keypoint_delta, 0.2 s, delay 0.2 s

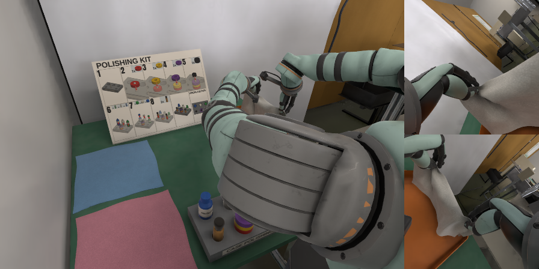R 284 412 721, -16 99 -1, 69 12 72, 0, tips 14 37 102, 18 49 105, 3 48 104. L 215 410 871, 29 84 45, -50 54 -68, 0, tips 13 -38 102, 20 -47 105, 4 -48 104. Base. Camera 532, 0 58 82, 100 0 0

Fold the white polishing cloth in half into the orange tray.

R480511487494499506493498506t500510496i499487494m500496498 L482507495489507489490509490t502486494i497513494m500504498
